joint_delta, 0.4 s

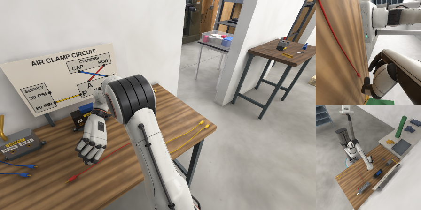R joints 3 33 93 -96 -129 17, 510 160 954, 0 78 -62, -100 1 0, 12, tips 25 43 155, 25 90 157, 9 61 105, -14 58 94, -30 55 84. Torso joints 480. Base. Camera 11 107 1558, 63 -45 -63, -58 -81 0

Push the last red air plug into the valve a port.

R433524501480525465501t500500500i501500500m500500500l500500500 B500500500
